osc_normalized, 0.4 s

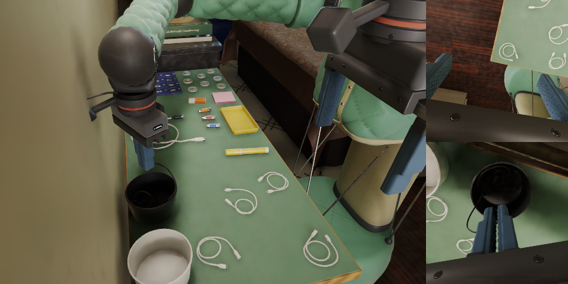R 759 234 144, 0 0 -100, 50 -87 0, 5. L 529 479 323, 0 0 -100, 0 -100 0, 110. Camera 751 686 514, -22 -78 -59, -97 26 1

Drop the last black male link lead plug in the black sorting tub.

[0.011, -0.038, -0.105, -0.008, -0.017, 0.000, 1.00, -0.002, 0.001, 0.001, 0.000, 0.000, 0.000, -1.00]
